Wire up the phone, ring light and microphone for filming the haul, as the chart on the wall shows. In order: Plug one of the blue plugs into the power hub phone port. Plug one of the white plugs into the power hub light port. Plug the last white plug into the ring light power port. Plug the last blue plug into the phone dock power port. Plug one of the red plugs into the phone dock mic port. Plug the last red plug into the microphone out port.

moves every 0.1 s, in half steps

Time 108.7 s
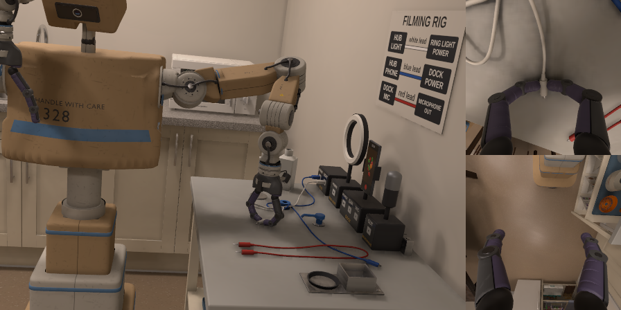C515 R387561497500600500599500514126t500426646i500574647e349495541 L535636566500600500572500431008t500513630i500488631e544537611

Lt500486490i500522484
Lt500485489i500523483
L497488503t500484490i500523484
L497474503
L493454493500492500500
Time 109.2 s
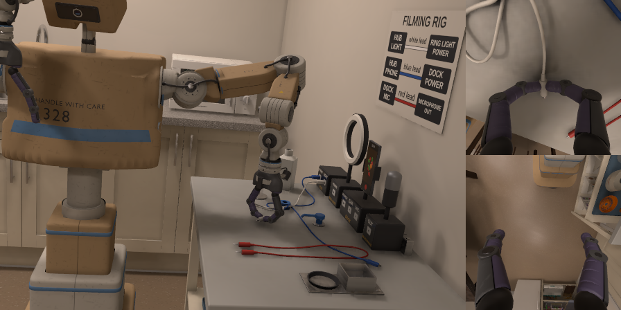C515 R387561497500600500599500514126t500426646i500574647e349495541 L535633566500600500573500432004t500511628i500490629e544536611

L489436475500478500500i500524483e497486489
L480428457500468500500e497478469
L475424443500460500500e489454446
L472420435500458500500e478430438
L475418438501460501500e469428443
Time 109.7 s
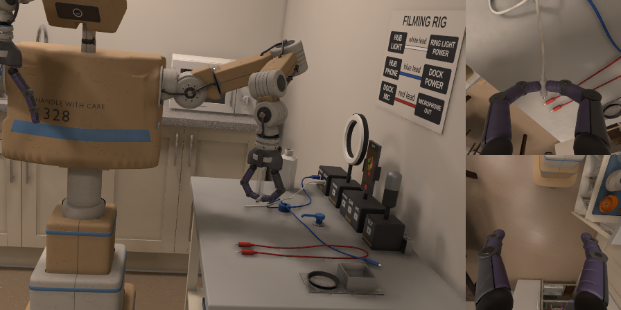C515 R387562496500600500599500514126t500426646i500574647e349495541 L529613552501600500591499459004t500511628i500490629e541525602

L485414448499462501500
L499420465499466501500
L507434482499474501500e469452491
L507452490499486501500e472458494
L504470496500494500500
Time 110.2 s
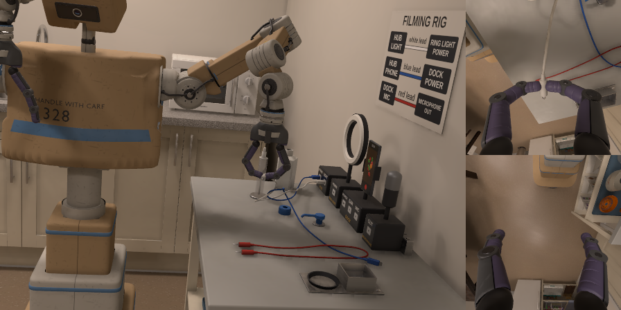C515 R387561497500600500599500514126t500426646i500574647e349495541 L530597545500600500598500481004t500511628i500490629e532511598

L501486499500498500500
hold
hold
L497496503
hold
hold
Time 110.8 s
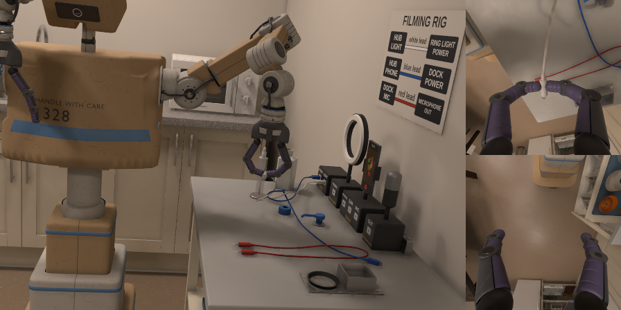C515 R387561497500600500599500514126t500426646i500574647e349495541 L530596545500600500598500482004t500511628i500490629e532510598

hold
L508496514500490500500
L520492528500480500500
L534490543500468500500e498498535
L542490554500460500500e493492544
